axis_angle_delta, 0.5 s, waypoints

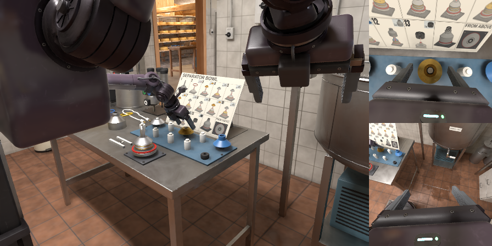R 272 -420 1154, 66 15 -73, 30 -95 8, 110. L 699 249 828, 54 -3 -84, -6 -100 0, 90. Base. Camera -118 -564 1250, 66 67 -34, 70 -71 -4

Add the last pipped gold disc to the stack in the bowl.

right position: 0.0 0.1 0.0
left position: 0.0 0.1 -2.7; rotation: 0.06 -0.21 -0.98 0.5
base: 0.0 0.0 0.0
